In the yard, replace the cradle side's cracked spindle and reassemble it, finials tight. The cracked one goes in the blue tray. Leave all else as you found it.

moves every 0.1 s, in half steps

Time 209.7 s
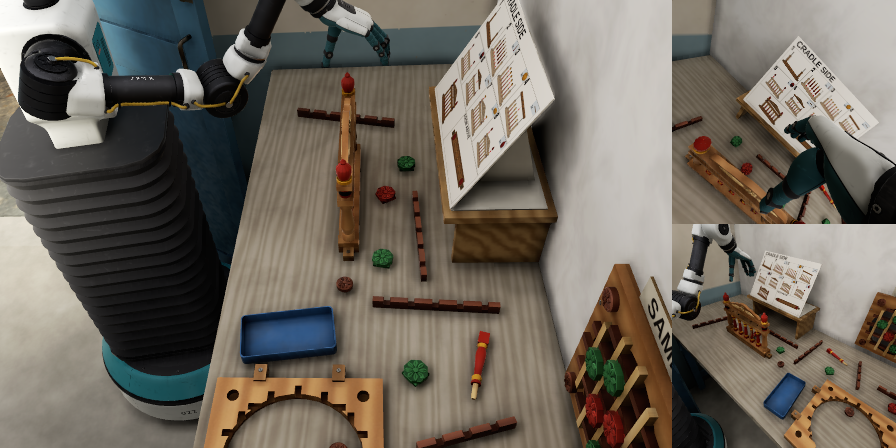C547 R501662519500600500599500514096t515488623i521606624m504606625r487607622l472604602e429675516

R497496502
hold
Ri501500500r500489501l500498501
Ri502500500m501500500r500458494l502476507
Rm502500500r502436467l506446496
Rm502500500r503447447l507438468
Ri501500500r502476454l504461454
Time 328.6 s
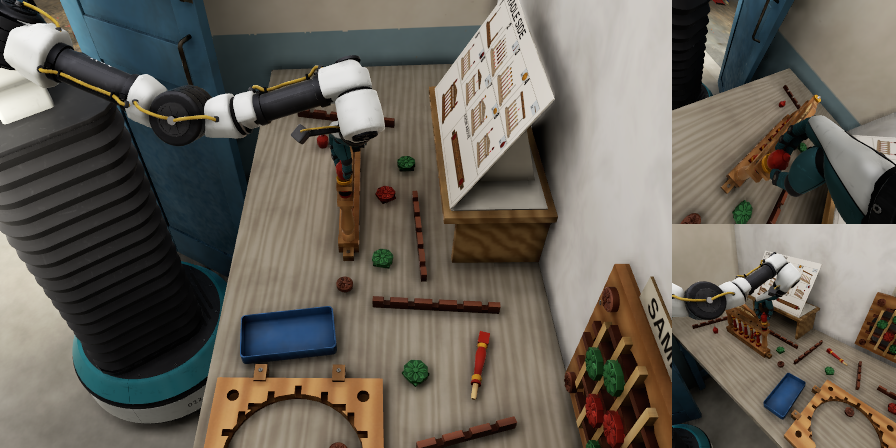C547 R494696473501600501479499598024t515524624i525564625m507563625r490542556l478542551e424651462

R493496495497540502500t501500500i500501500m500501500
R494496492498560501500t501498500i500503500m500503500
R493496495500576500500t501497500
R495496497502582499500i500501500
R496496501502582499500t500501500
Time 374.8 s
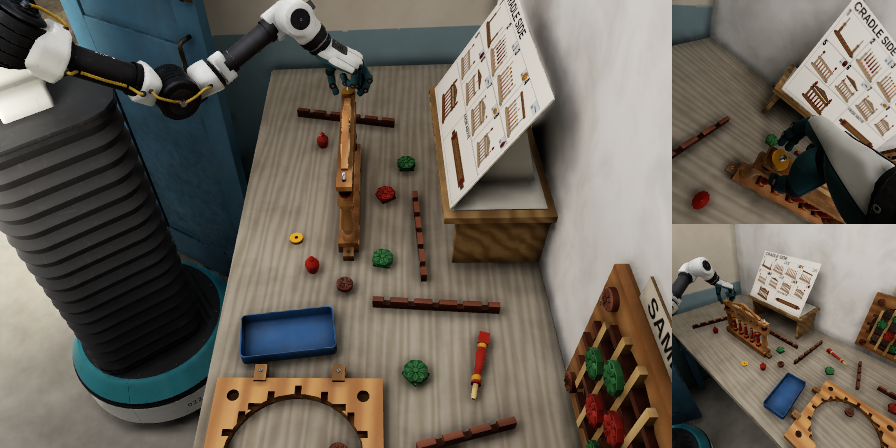C547 R496702550500600500600500496043t515518625i524576626m507575625r490540566l478539560e401678520

Ri500494500
Rt500506500i500494500m500495500
Rt500505500i500494500m500495500
Rt500505499i500494499m500495500
Rt500506499i500498499m500495500
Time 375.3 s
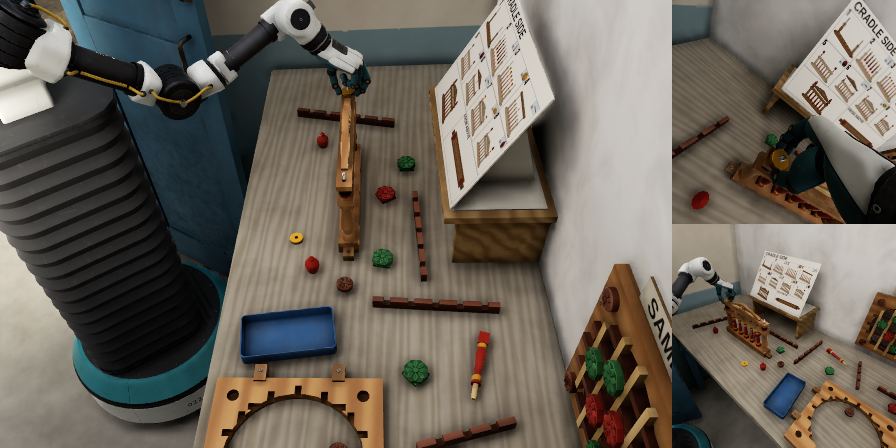C547 R496702549500600500600500496027t515525625i524567626m507567625r490540566l478539560e402678520

Rt500502499i500498499m499500500
Rt501506499i499496499m499499499r500500499l500500499
Rt501508498i499495499m500498498r500500497l501500497
Rt501507499m500497499
R496484501r500500497
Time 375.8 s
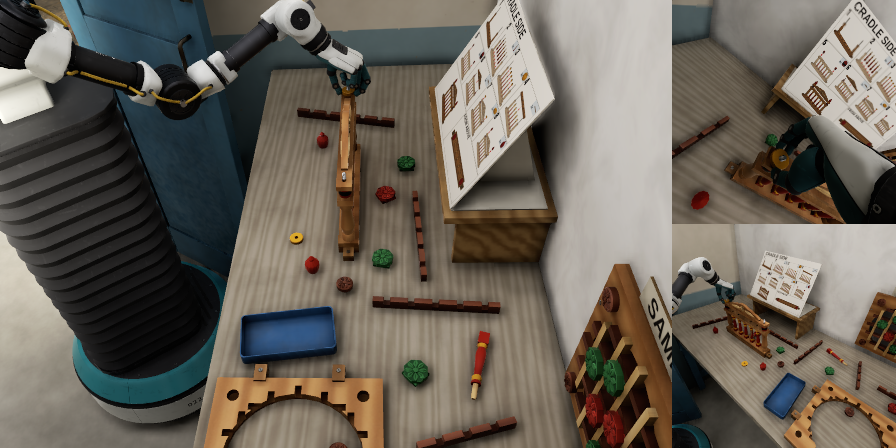C547 R496702549500600500600500496026t515526624i524567625m506567625r490540563l479539557e402678520

R496466501r500500497l500500497
R496448501
R496440501500496500500
R493448501500490500500r500501498l500501499
R490464500500482500500
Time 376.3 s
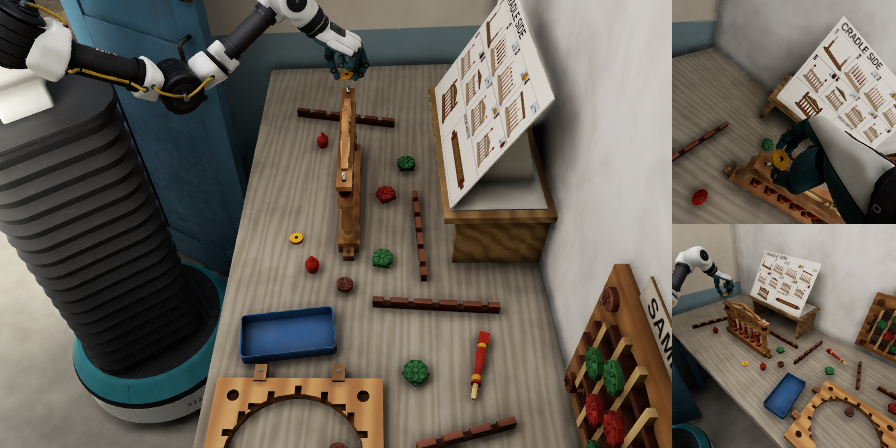C547 R496691550500600500600500501026t515526625i524567625m506567625r490540560l479539554e404675521

R484476500500474500500
R479480499500468500500t500507498r499501499l500501499
R473486498500464500500
R468494497500462500500
R462506497500460500500t500505499
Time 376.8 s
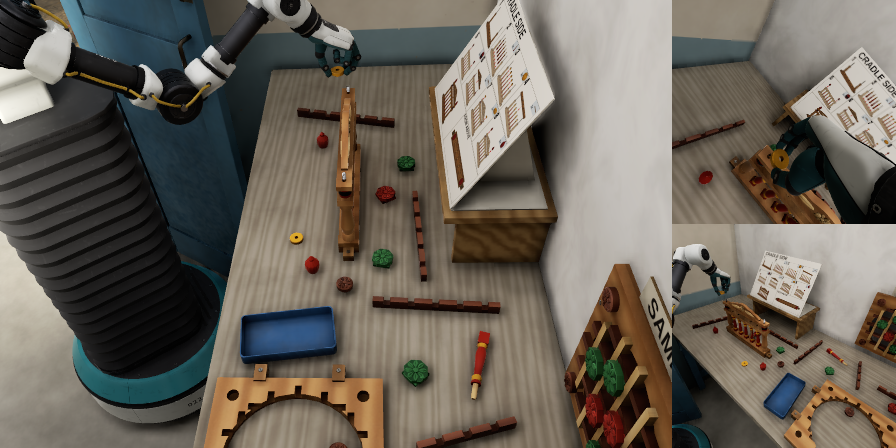C547 R490688549501600500595500531026t515526624i524567625m506567625r490541559l478541553e403678517

R458514498500462500500
R452526497501462502500t501506499
R445538498501462502500m500498499l501500501
R436554497500460500500
R429566494500460500500t501507499
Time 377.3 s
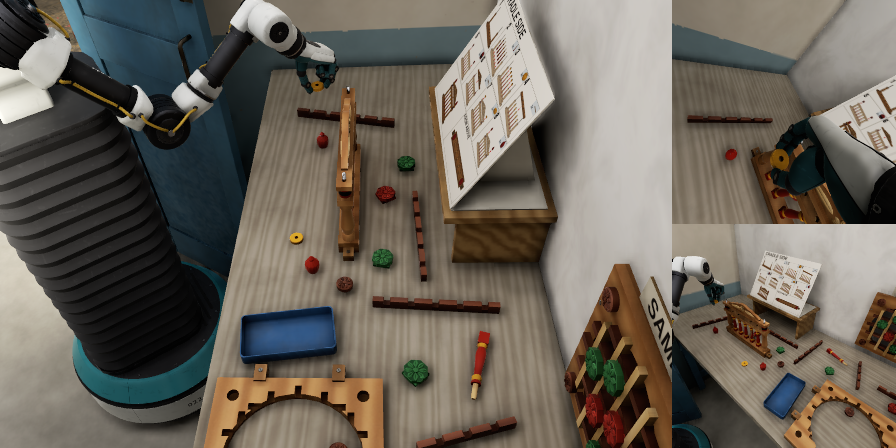C547 R476699548501600500578500562026t515526624i524567625m506567625r490541559l479541554e395688508

R429576494500460500500
R431580496500462500500
R438580498500462503500l500500499
R445578498500462503500
R452578500501462502500r500501499
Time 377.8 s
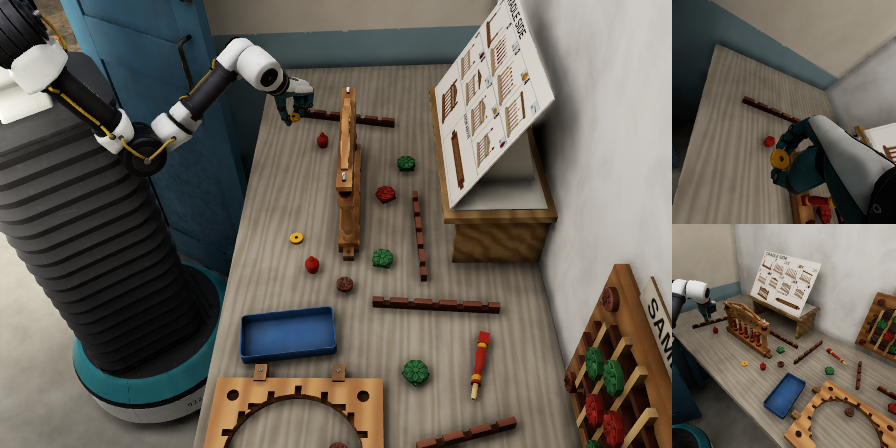C547 R461720547500600500553500585026t515526624i524567625m506567625r490541559l478541553e383697497

R456578499500462500500
R462574500500460500500
R464572500500460500500
R470568501500464500500
R474564500500466500500t500508498
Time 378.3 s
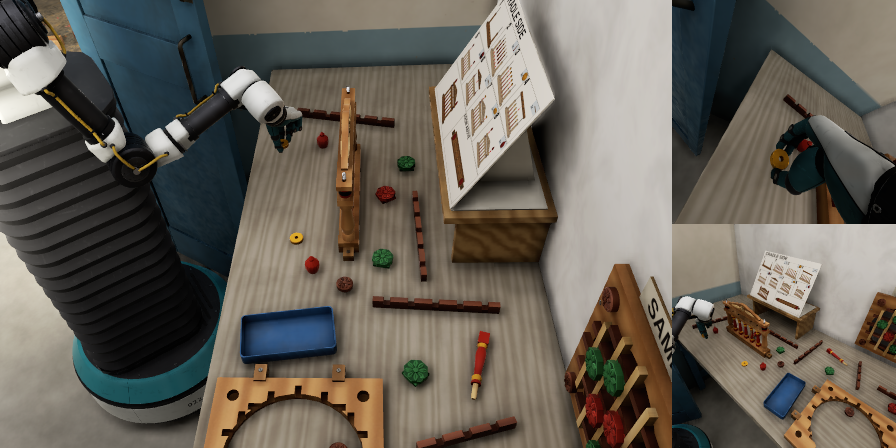C547 R452739546500600499521501598026t515526624i524567625m506567625r490542558l478541553e377700491

R483560501501476502500
R488560501501486502500
R494548502502494499500t501505499
R496534501
R497518500r500500501l501500501
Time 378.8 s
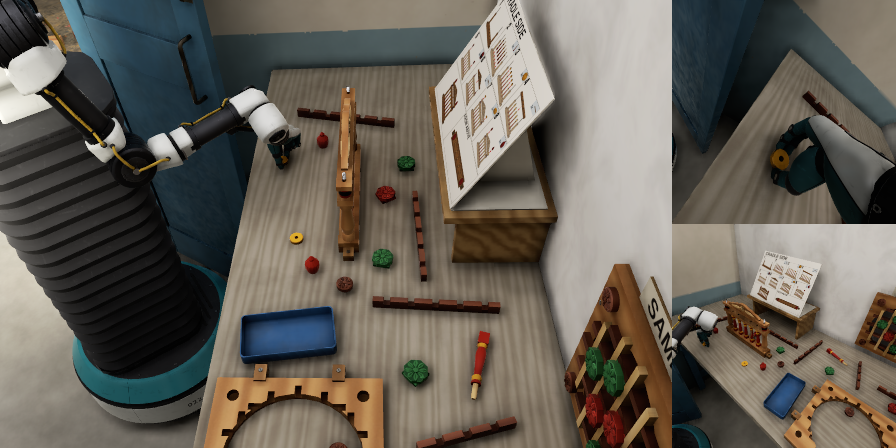C547 R450752546500600500511500599026t514526624i524567625m506567625r490542558l478541553e377700491

R498506501500500500500
Rr500499501
R498496501
hold
Rt500504500i500498500m500499500
Rt500501500i500499500
Rt500499500i500502500m500502500
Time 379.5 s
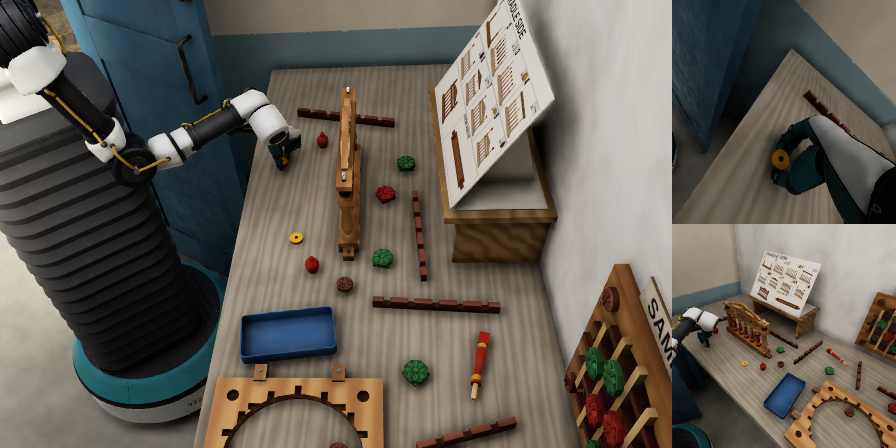C547 R450753546500600500511500599027t514525625i524567626m506567625r490541559l479541554e377700491

Rt500496500i500504500m500504500
Rt500493500i500507500m500507500r500500501
Rt500493500i500507500m500507500r500500502l500499502
hold
Rt501498500r500500502
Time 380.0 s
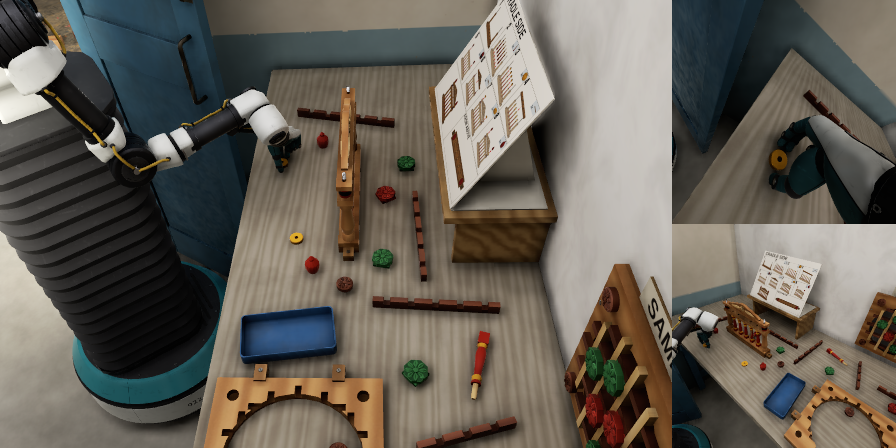C547 R450753546500600500511500599042t514518625i524575626m506575625r490541561l478540555e377700491

Rr500500502l500500502
Rr500500502
R498492501r500500502l500500502
R498476501r500500502l500500502
R502454499500506500500r500500502
R508430491500518500500
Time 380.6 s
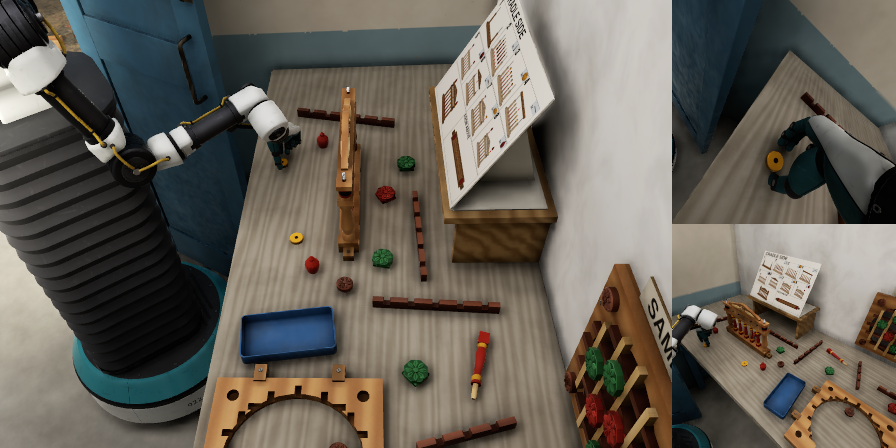C547 R450748546500600500512500599043t515517625i524576626m506576625r490541564l478540559e377700491

R515412486500528500500r500499501l501500501
R522402480499534498500r500499501
R526400477500538500500
R527404476500540500500
R531408475500540500500
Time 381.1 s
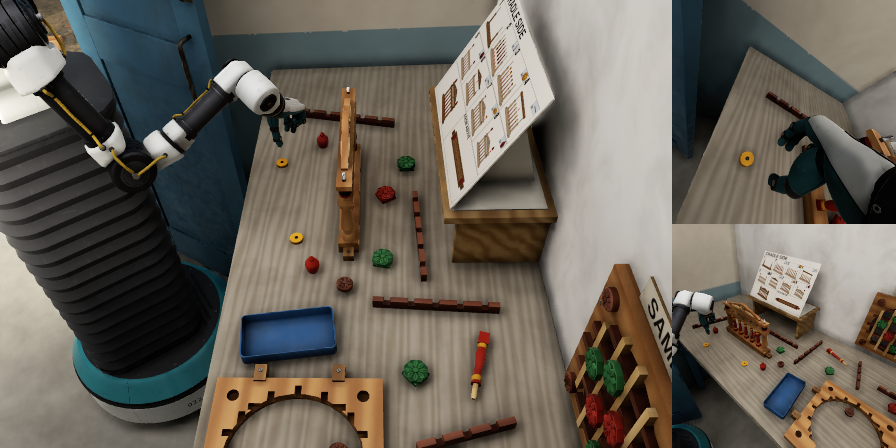C547 R456725541500600500541500591043t515517625i524576626m506576625r490540566l479540559e379699486

R536410474500540500500
R536414472498540501500
R538418470498540501500
R541422468500540500500
R543426467499540498500
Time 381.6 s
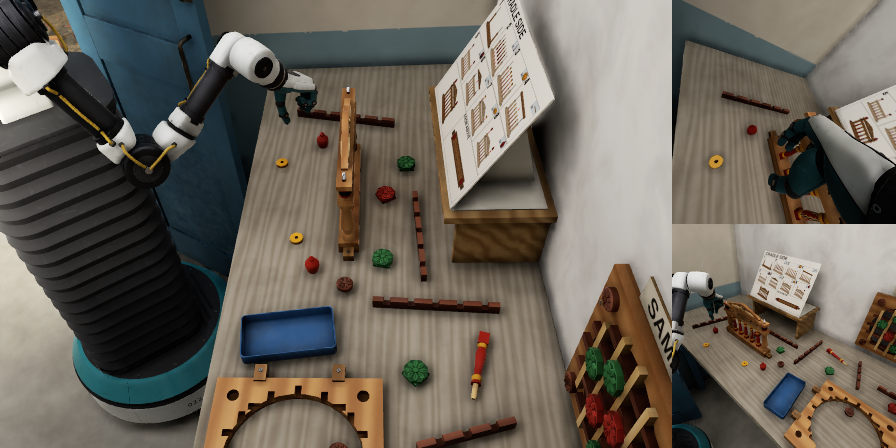C547 R466704533500600501571500570043t515517625i524576626m506576625r490540566l479540559e389695485

R546430464499540498500
R547436463500540500500
R549440462500538500500
R549444462498538501500
R550450461497540500500
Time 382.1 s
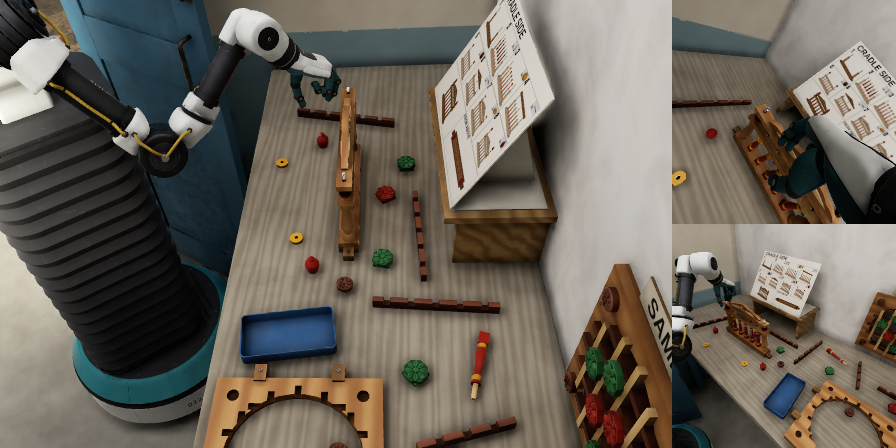C547 R479688523500600501591500541043t515517625i524576626m506576625r490540566l479540559e401688485

R549458462499540498500
R547468463499540498500
R544482463499540498500
R537500466499538498500
R529518472499532498500
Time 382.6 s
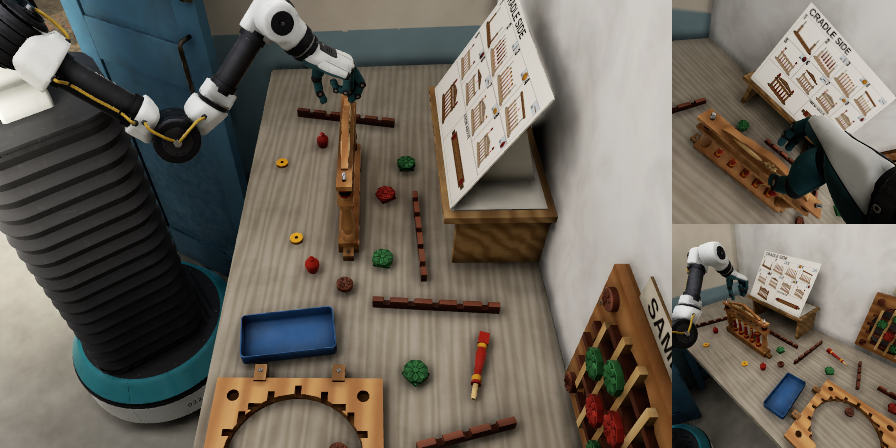C547 R492683514500600500600500507043t515517625i524576626m506576625r490540566l479540559e408681488

R520530480499524498500
R507534489
R500526497
R496512501500500500500
R497502502
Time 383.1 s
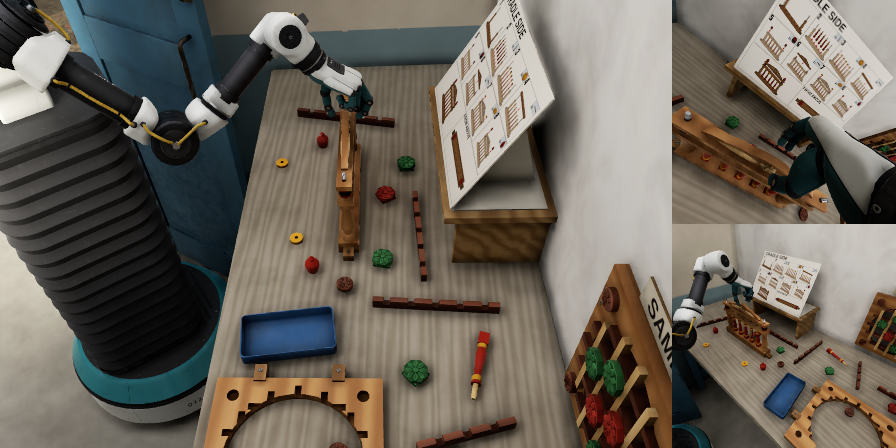C547 R495690511500600500600500496043t515517625i524576626m506576625r490540566l479540559e406683488

hold
hold
R497496500
hold
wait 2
R498506501
